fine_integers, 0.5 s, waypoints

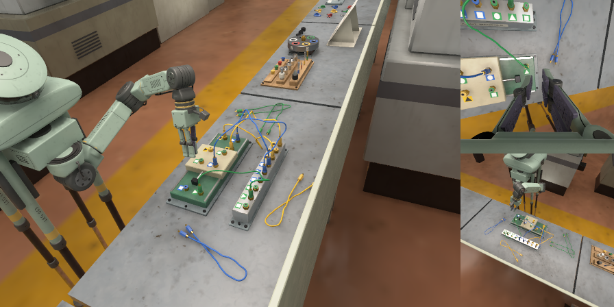R 644 176 245, 14 -28 -95, -6 -96 27, 18. Base. Camera 1173 -489 893, -38 67 -63, 90 43 -9
64447,17563,24467,28511,-572,2089,1792,0,0,0

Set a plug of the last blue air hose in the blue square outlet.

66553,5678,15940,29571,-1944,-2724,1796,9,0,0
